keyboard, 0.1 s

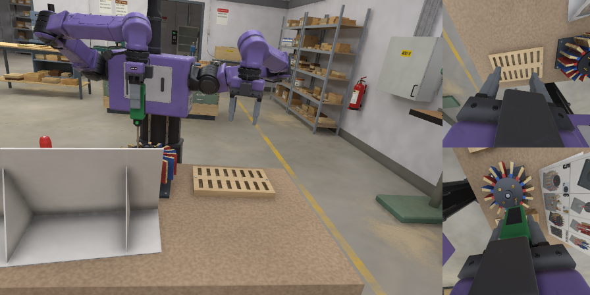R -240 212 873, 0 100 0, 9 0 -100, 46. L 91 224 852, 0 100 0, -97 0 23, 63. Base. Camera 515, 4 36 93, 99 -10 0

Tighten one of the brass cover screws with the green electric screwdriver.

R> f3 e1 x10
